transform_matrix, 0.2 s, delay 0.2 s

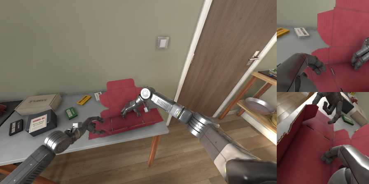R 534 -80 816, 4 1 -100, 15 99 1, 80, tips 12 -2 124, 23 93 125, 6 94 125, -10 41 64, -22 40 57. L 481 107 840, 6 -72 -69, -100 -6 -3, 61, tips 15 -8 124, 24 -84 125, 6 -84 125, -10 -40 66, -21 -39 60. Base. Head -14 37. Camera 95 -19 1391, 75 -19 -63, -24 -97 1
right matrix: -0.988 0.150 0.037 0.534 0.151 0.989 0.008 -0.080 -0.035 0.014 -0.999 0.816; gripper: 0.080; thumb: 0.012 -0.002 0.124; index: 0.023 0.093 0.125; middle: 0.006 0.094 0.125; ring: -0.010 0.041 0.064; little: -0.022 0.040 0.057
left matrix: 0.024 -0.998 0.062 0.481 -0.688 -0.062 -0.723 0.107 0.725 -0.025 -0.688 0.840; gripper: 0.061; thumb: 0.015 -0.008 0.124; index: 0.024 -0.084 0.125; middle: 0.006 -0.084 0.125; ring: -0.010 -0.040 0.066; little: -0.021 -0.039 0.060
base: 0.000 0.000 0.000
head: -0.239 0.644

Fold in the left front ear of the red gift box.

right matrix: -0.989 0.145 0.019 0.529 0.145 0.989 -0.002 -0.084 -0.019 0.000 -1.000 0.800; gripper: 0.078; thumb: 0.015 0.001 0.124; index: 0.024 0.094 0.125; middle: 0.007 0.093 0.126; little: -0.021 0.040 0.058
left matrix: 0.026 -0.998 0.063 0.508 -0.691 -0.064 -0.720 0.052 0.723 -0.025 -0.691 0.837; gripper: 0.060; thumb: 0.014 -0.010 0.125; index: 0.024 -0.083 0.125; middle: 0.006 -0.084 0.126
